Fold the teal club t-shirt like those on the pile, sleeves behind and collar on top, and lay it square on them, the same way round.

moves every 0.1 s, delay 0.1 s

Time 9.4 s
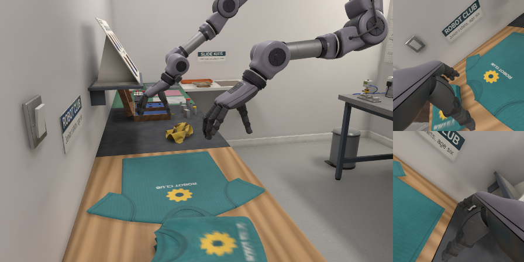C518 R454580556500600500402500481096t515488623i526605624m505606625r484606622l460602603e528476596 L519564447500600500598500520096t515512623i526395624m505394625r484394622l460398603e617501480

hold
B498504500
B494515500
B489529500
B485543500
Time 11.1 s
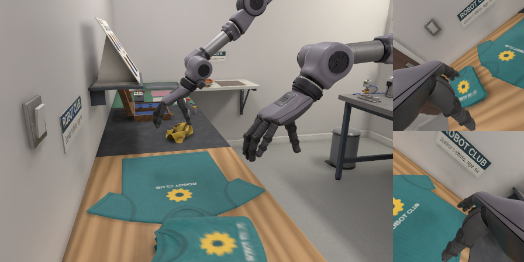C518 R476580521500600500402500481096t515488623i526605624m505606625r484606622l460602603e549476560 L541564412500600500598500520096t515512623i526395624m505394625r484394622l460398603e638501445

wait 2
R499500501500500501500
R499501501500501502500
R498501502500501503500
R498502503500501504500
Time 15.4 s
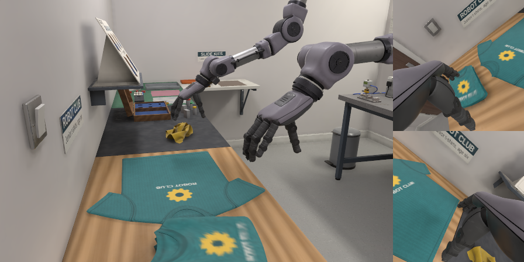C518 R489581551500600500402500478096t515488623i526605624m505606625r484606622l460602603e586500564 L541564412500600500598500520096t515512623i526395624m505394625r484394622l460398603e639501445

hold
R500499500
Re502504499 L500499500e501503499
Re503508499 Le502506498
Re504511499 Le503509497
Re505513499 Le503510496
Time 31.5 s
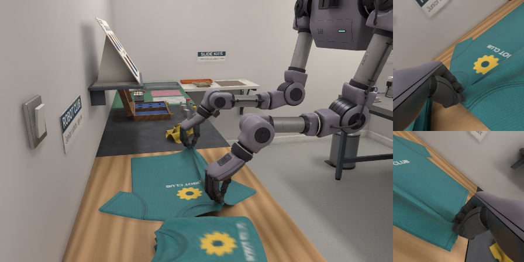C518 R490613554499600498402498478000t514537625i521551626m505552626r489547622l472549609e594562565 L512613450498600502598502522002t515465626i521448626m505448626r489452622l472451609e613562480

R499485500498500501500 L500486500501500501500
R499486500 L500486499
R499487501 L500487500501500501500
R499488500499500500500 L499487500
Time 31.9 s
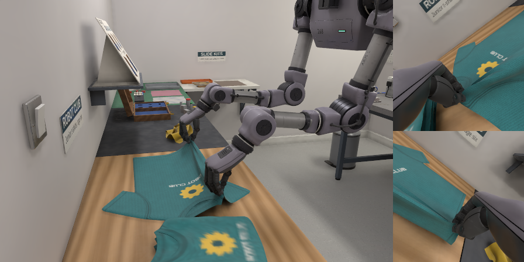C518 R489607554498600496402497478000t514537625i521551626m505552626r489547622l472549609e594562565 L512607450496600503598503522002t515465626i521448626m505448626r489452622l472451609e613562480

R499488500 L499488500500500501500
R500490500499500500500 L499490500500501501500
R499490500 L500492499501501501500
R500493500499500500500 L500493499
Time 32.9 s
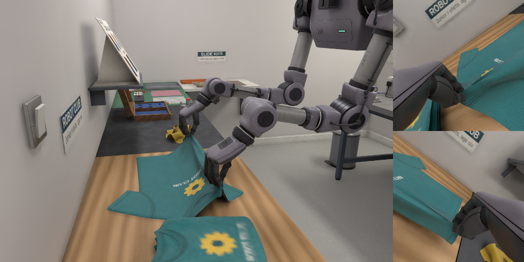C518 R489601554497600494402496478000t514537625i521551626m505552626r489547622l472549609e593562566 L512601450495600504598504521002t515465626i521448626m505448626r489452622l472451609e613562480

hold
R500495500500500501500 L500495500500500501500
R500491500 L500491500
R500489500499500501500 L500489500501500501500
R500488500 L500488500
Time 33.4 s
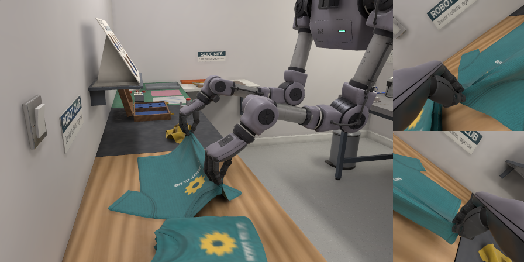C518 R489598554496600494403495478000t514537625i521551626m505552626r489547622l472549609e594562565 L512598450493600505598506521002t515465626i521448626m505448626r489452622l472451609e613562480

R501486500499500501500 L501486500501500501500
R501485500498500501500 L501485500
R501485501 L501485500501500501500
R501484501499500501500 L500483500501500502500
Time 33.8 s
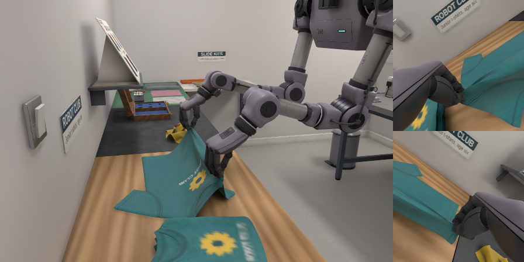C518 R489592554495600492403493479000t514537625i521552626m505552626r489547622l472549609e594562566 L512592450492599506597507521002t515465626i521448626m505448626r489452622l472451609e613562480

R501482500499500501500 L501482500501501502500
R502482500498500501500 L501481500
R502480501498500501500 L502481500501500501500
R502480502498500501500 L501480500501500502500
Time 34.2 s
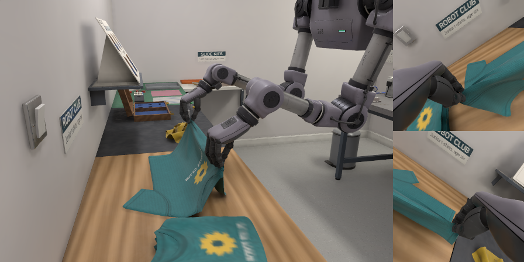C518 R490584554493599489403491479000t514537625i521552626m505552626r489547622l472549609e593562565 L512584450489599507597509521002t515465626i521448626m505448626r489452622l472451609e612562480

R502479501498500501500 L502480500501501502500
R502479501498500501500 L502479500501501502500
R502478501498500501500 L502478500501500502500
R503478501498500501500 L502477500502500502500
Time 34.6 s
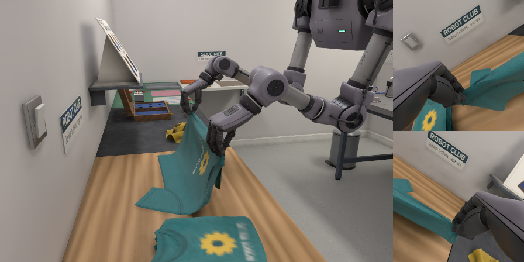C518 R491576554491599487403489479000t514537625i521552626m505552626r489547622l472549609e593562566 L513577450487599508597512520002t515465626i521448626m505448626r489452622l472451609e612562480

R503478501498500501500 L502478500
R504477501498500501500 L502476499501501502500
R503477501498500502500 L502477500501501502500
R503476501 L503477500501500502500
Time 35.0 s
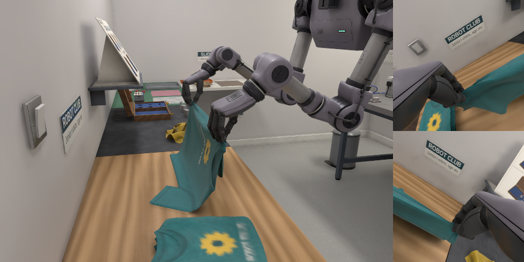C518 R492567555489598484403486480000t514537624i521552626m505552626r489547622l472549609e591562566 L514567450484598510597514520002t515465626i521448626m505448626r489452622l472451609e609561479

R504476501499500502500 L504477501501500502500
R504477501 L503476501
R505477501499500501500 L504476501501501502500
R504477501498500502500 L504477500
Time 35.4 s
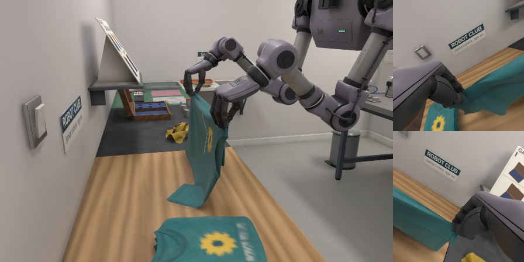C518 R494556555487598483403483480000t514537624i521552626m505552626r489547622l472549609e588560564 L515556451480597511597517520002t515465625i521448626m505448626r489452622l472451609e605560479

R505477501 L504478500500500502500
R506478501499500501500 L504478500500500502500
R505478501499500501500 L505478501500501502500
R505479501499500501500 L505478500
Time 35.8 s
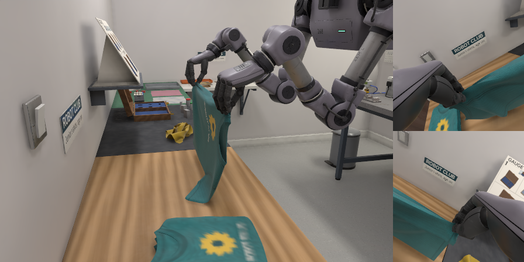C518 R496547555484597481404481480000t514537624i521552626m505552626r489547622l472549609e585560564 L517548451478597512596520520002t515465625i521448626m505448626r489452622l472451609e603559479

R506480502499500502500 L505479501501500502500
R506480501499500502500 L505480501501500502500m500511494
R506480501499500501500 L506480501
R505481501499500501500 L505481501500501501500
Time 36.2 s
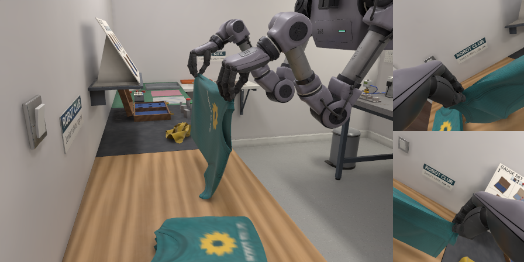C518 R498539556482596480404478481000t514537624i521552626m505552626r489547622l472549609e582558563 L519539451475596512596522519002t515465625i521448626m505448626r489452622l472451609e599558479

R505482502499500501500 L504482501
R506484501499500501500 L505484501501500502500
R505485501499499501500 L505484500
R505485501499499501500 L505485500500500501500
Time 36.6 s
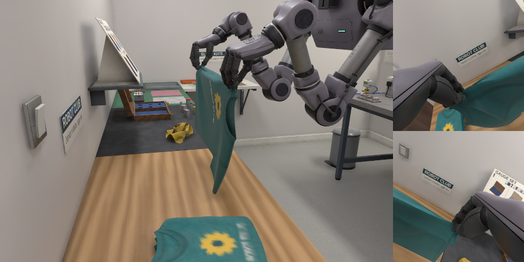C518 R500531556480596478405476481000t514537624i521552626m505552626r489547622l472549609e578557562 L521532452473595513595524519002t515465625i521448626m505448626r489452622l472451609e595556478

R504486501499500501500 L504486501500501501500
R504488501 L503488501
R504489501 L504489500500500501500
R504490501499500501500 L503490500
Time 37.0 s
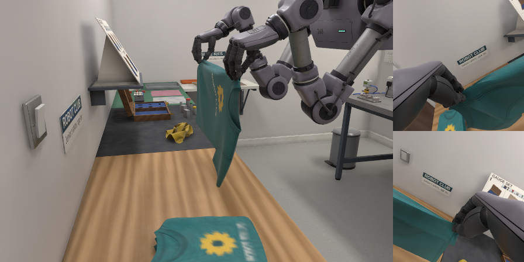C518 R502526557479595477405475481000t514537624i521552626m505552626r489547622l472549609e575555561 L523526452472595513595525519001t515465625i521448626m505448626r489452622l472451609e591554477

R502494501 L502494501
R501498500500500500500
hold
hold
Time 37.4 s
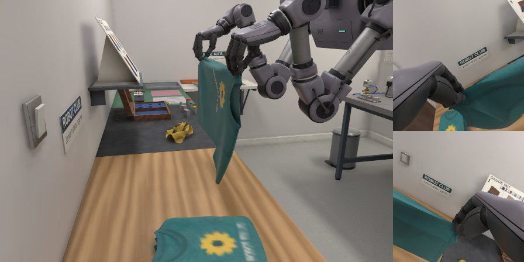C518 R503524557479595477405474481000t514537624i521552626m505552626r489547622l472549609e573554561 L524524452471595513595526519001t515464625i521448626m505448626r489452622l472451609e589553478

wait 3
R500503500 L500504500
R499507500 L499507500
R499510501 L499509500501501501500
R499511501 L499510499
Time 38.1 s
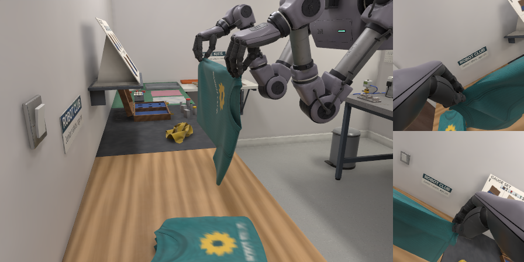C518 R503526557479595477405474481000t514537624i521552626m505552626r489547622l472549609e575555562 L523526452471595513595526519001t515464625i521448626m505448626r489452622l472451609e592554477

R499510500 L499510499
R498510500 L498510500
R496510499 L496510500
R494510499 L494510499
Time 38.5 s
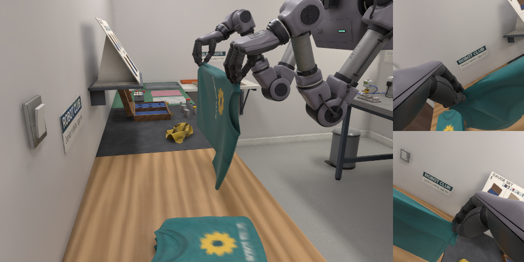C518 R502530557479595477405474481000t514537624i521552626m505552626r489547622l472549609e578557563 L523529452471595514595526518001t515464625i521448626m505448626r489452622l472451609e595556477

R491509498 L491509498
R489508498 L489509498
R487508498 L487508498
R486508498 L486508497500500500500
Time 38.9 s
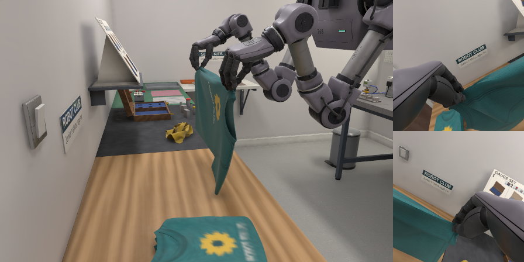C518 R499533556479595477405474481000t514537624i521552626m505552626r489547622l472549609e580558564 L519533451471595514595526518001t515465625i521448626m505448626r489452622l472451609e597557476

R486508497 L486507497
R486507497 L486507497
R485507497 L485507497
R484507498 L484507497
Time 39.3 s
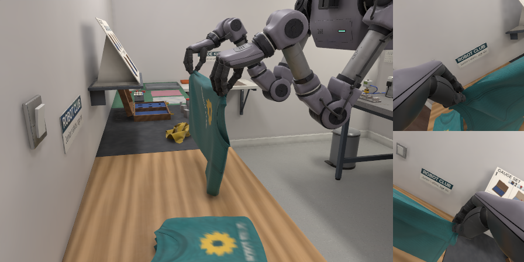C518 R493537555479595477405474481000t514537624i521552626m505552626r489547622l472549609e579557565 L513537450471595514595526518001t515465625i521448626m505448626r489452622l472451609e596557474

R483507497 L484507497
R484508497 L484508497
R485509497 L484509497
R485510498 L485510497
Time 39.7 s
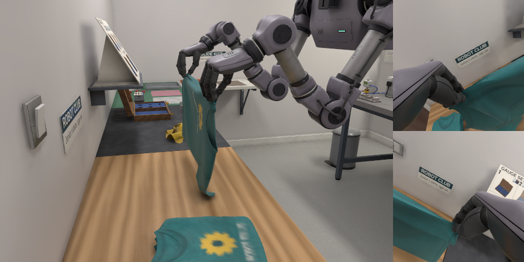C518 R486540554479595477405474481000t514537624i521552626m505552626r489547622l472549609e576557566 L507540449471595514595526518001t515465625i521448626m505448626r489452622l472451609e595556472

R485510497 L485510497
R485510497 L485510497
R485510497 L485510497
R485511497 L485511497
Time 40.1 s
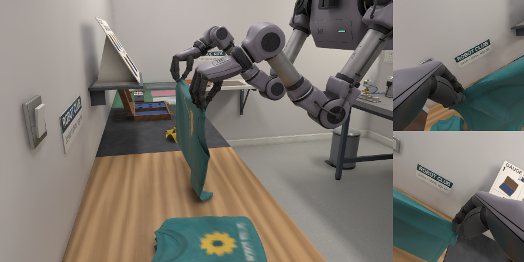C518 R480545552479595477405474481000t514537624i521552626m505552626r489547622l472549609e575556567 L500544448471595514595526518001t515465625i521448626m505448626r489452622l472451609e594556470

R485511497 L485511498
R485512497 L485512498
R485512498 L485512497
R486512498 L486512497
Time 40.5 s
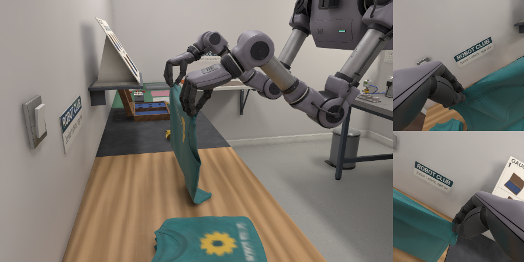C518 R473550551479595477405474481000t514537624i521552626m505552626r489547622l472549609e572555567 L493550446471595514595526518001t515465625i521448626m505448626r489452622l472451609e592555469

R486512498 L486512497
R486513498501501501500 L486513497
R486513498 L486513497499499500500
R488513497 L488512498
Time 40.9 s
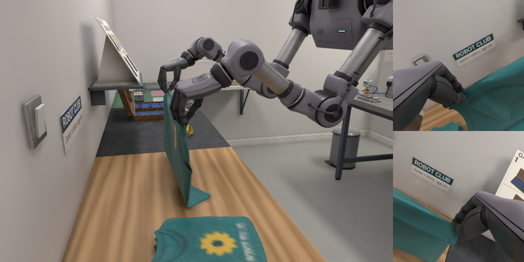C518 R467555550478595477405474482000t514537624i521552626m505552626r489547622l472549609e571554567 L487555445471595514595526518001t515465625i521448626m505448626r489452622l472451609e590554468

R488513498 L488512499
R488513498 L488513498
R488512498 L488513497
R489512498 L489513497
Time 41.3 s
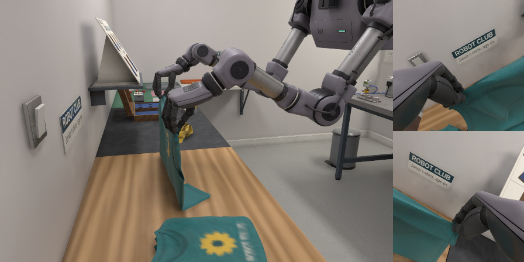C518 R461561549478595477405474482000t514537624i521552626m505552626r489547622l472549609e569553567 L482561444471595513595526518001t515465625i521448626m505448626r489452622l472451609e588553467

R489512498 L489512498
R490512498 L490512498
R490512498 L490512498
R491511498 L491511498
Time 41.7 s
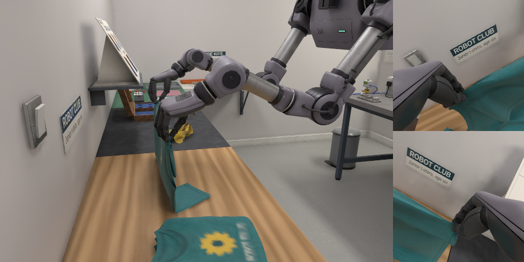C518 R457565548478595477405474482000t514537624i521552626m505552626r489547622l472549609e567552567 L478565443471595513595526518001t515465625i521448626m505448626r489452622l472451609e586552467

R492511499 L492511499
R493511499501500500500 L492511499
R493511499 L493511499
R493509498 L493510498
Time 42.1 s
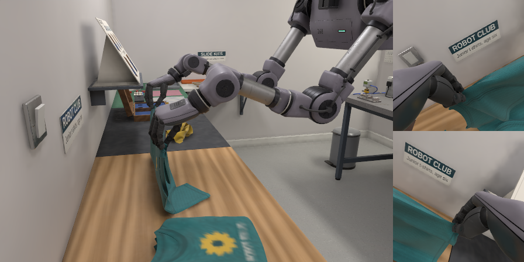C518 R454571548478595478405474482000t514537624i521552626m505552626r489547622l472549609e565551567 L474571443471595513595526518001t515465625i521448626m505448626r489452622l472451609e584550466

R493509499 L494509499
R494509499 L494508499
R495509499 L494508499
R496507499 L495507499
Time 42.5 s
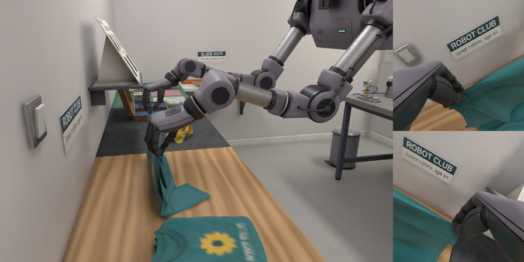C518 R451575547478595478405474482000t514537624i521552626m505552626r489547622l472549609e563549566 L471574442471595513595526518001t515465625i521448626m505448626r489452622l472451609e583549465

R497504499 L497504499
L499501500
L500500500
hold
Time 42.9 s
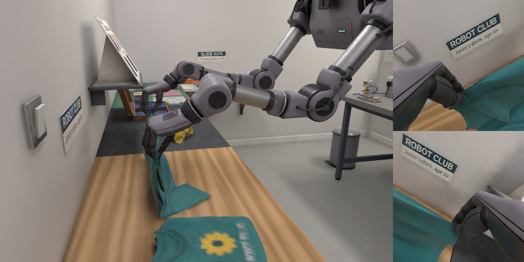C518 R450576547478595478405474482000t514537624i521552626m505552626r489547622l472549609e563549566 L470576442471595513595526518001t515465625i521448626m505448626r489452622l472451609e582549465

hold
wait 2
R501503500 L501502500499499500500
R501506501500499501500 L502505500
R502507501 L504507500499499500500
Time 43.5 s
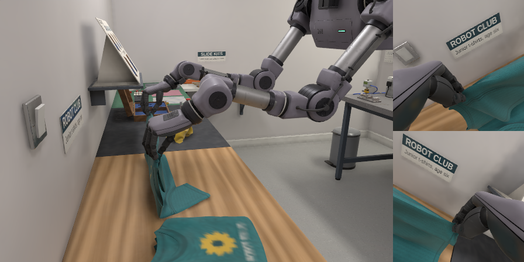C518 R450577547478595478405474482000t514537624i521552626m505552626r489547622l472549609e563549566 L470577442471595512595527519001t515465625i521448626m505448626r489452622l472451609e583549465

R502507501501499501500 L504507500499498500500
R502508500501499501500 L504507500499498500500
R503509500501499501500 L504508501499498500500
R504509501500499501500 L505509501499499501500
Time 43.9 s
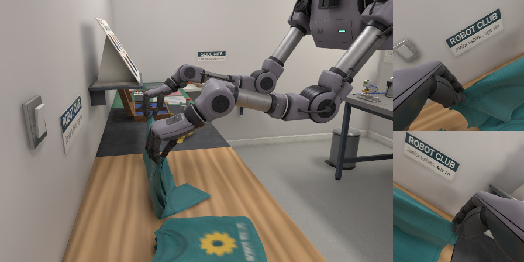C518 R451580547477595479406472480000t514537624i521552626m505552626r489547622l472549609e564550567 L472580442471595510594527520001t515465625i521448626m505448626r489452622l472451609e585550467

R504509501 L506509501499500501500
R505509501500500502500 L507509500499500501500
R506510501 L507509501499500501500
R507511501499500502500 L508511501500500502500
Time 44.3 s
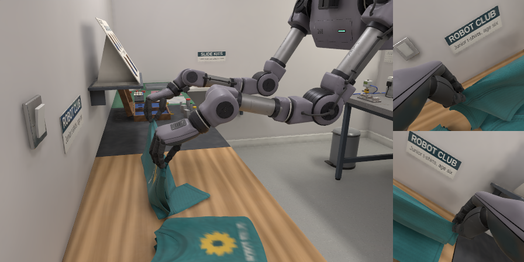C518 R453584547475594479407471479000t514537624i521552626m505552626r489547622l472549609e568553567 L475584442469595509594529520001t515465625i521448626m505448626r489452622l472451609e588553468

R507510502 L508511502500500502500
R509511502500500501500 L509511501
R509511502500500502500 L509511501499500502500
R509512501 L510511501
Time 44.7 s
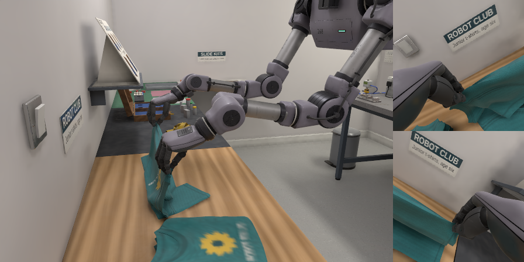C518 R456588548473594478407469479000t514537624i521552626m505552626r489547622l472549609e571554568 L478588443467594508593531520001t515465625i521448626m505448626r489452622l472451609e592555469

R510512502499500502500 L511512502500500502500
R509511502499500502500 L510512502500500502500
R509512502500500502500 L510512502
R509512502500500502500 L510512502500500502500
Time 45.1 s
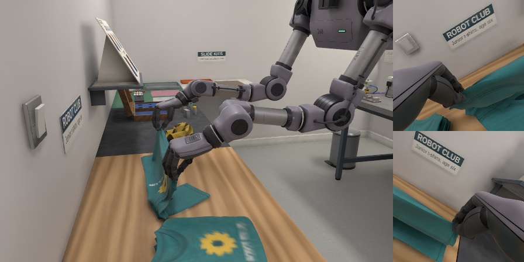C518 R460593549470593477408466480000t514537624i521552626m505552626r489547622l472549609e576557569 L482593444465593508592533520001t515464625i521448626m505448626r489452622l472451609e597557470

R510512502499500502500 L510512502500500503500
R510513502499500502500 L511513502499500503500
R510513502500500503500 L511513502499500502500
R509513502500500503500 L510513501499500502500
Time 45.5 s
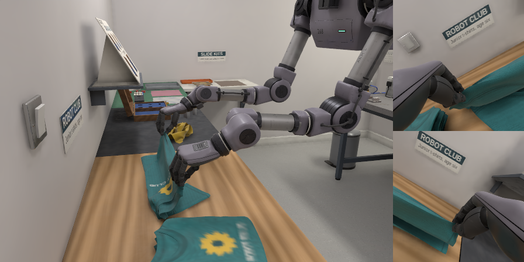C518 R464598549468592477409463480000t514537624i521552626m505552626r489547622l472549609e581559570 L486598445461592507591537520001t515464625i521448626m505448626r489452622l472451609e603560471

R509512501499500502500 L509512501500499503500
R509512502499500502500 L510513502500499503500
R510512502499500503500 L511512502499500502500
R510512502 L511512502499500502500
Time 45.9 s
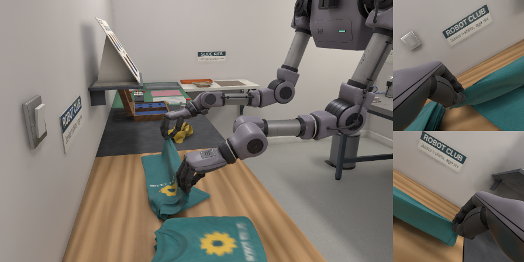C518 R467603550464590476411459480000t514537624i521552626m505552626r489547622l472549609e585561571 L490603445458590506589540520001t515464625i521448626m505448626r489452622l472451609e608561472

R510511502500500502500 L510511502500500503500
R509510502500500502500 L510511502
R510510502500500502500 L511510501499500502500
R510509502499500502500 L511509501499500502500
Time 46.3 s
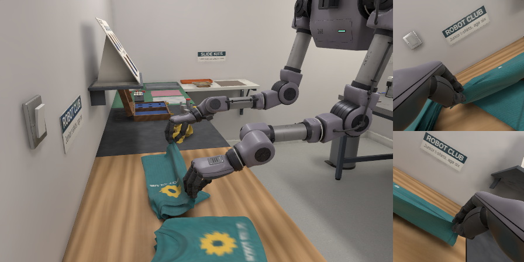C518 R471608551461589476412457480000t514537624i521552626m505552626r489547622l472549609e590562572 L495608446455589506588543520001t515464625i521448626m505448626r489452622l472451609e612563473

R511509502499500502500 L511509502
R510508502 L511509502500500502500
R510508502500500502500 L511509502
R510508502 L510508502500500502500
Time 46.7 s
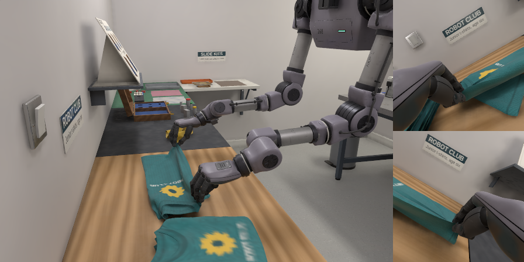C518 R476612552459588475414454481000t514538624i521552626m505552626r489547622l472549609e595563574 L500612447452588505587546519001t515464625i521448626m505448626r489452622l472451609e618564474

R510508502500500501500 L510507502
R510507502500500501500 L510507501499500501500
R509506502499500501500 L509506501499500501500
R509506502499500501500 L509506502500500501500
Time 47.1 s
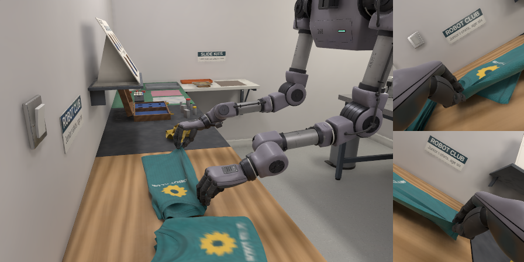C518 R480615553457587475414452481000t514538624i521552626m505552626r489547622l472549609e598564574 L503614448451587504586547519001t515464625i521448626m505448626r489452622l472451609e621564475

R508505502500500502500 L508505502500500502500
R508504501 L508505501
R508504501 L508505501
R507504501499500501500 L507504501500500501500
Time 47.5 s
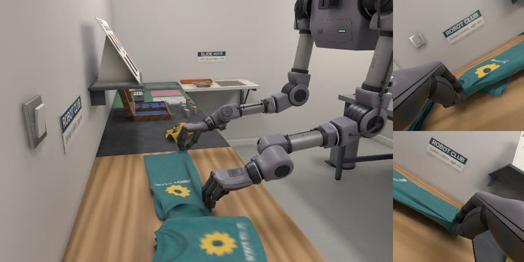C518 R483617553456586475415451481000t514538624i521552626m505552626r489547622l472549609e602564575 L507617449449586504585549519001t515464625i521448626m505448626r489452622l472451609e624564475

R505504501 L506504501
R504503501 L504503501
hold
hold
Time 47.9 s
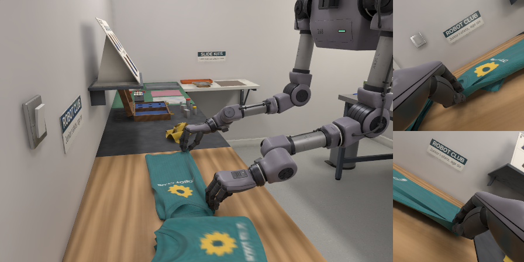C518 R485618554455585474416450482000t514538624i521552626m505552626r489547622l472549609e604565576 L509618449449586504585550519001t515464625i521448626m505448626r489452622l472451609e627565475

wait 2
L501500500
R501500501 L503500500
R502500501 L504500500
R504501501 L504500500
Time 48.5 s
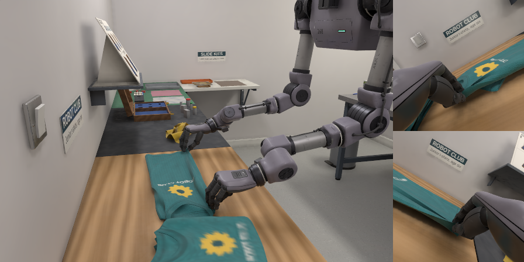C518 R485618554455585474416450482000t514538624i521552626m505552626r489547622l472549609e604565576 L509618449449586504585550519001t515464625i521448626m505448626r489452622l472451609e627565476

R503501501 L504501500
R503500501 L505501500
R503500501 L506501500
R503501501 L506501500
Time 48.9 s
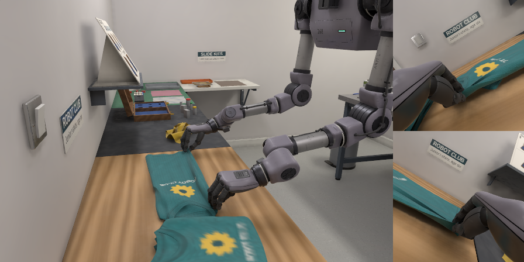C518 R487618554455585474416450481000t514538624i521552626m505552626r489547622l472549609e605565576 L511618449449586504585550519001t515464625i521448626m505448626r489452622l472451609e629565476

R503501501501500500500 L505501501
R503500501 L504500501
R503500501 L503500500
L503500500
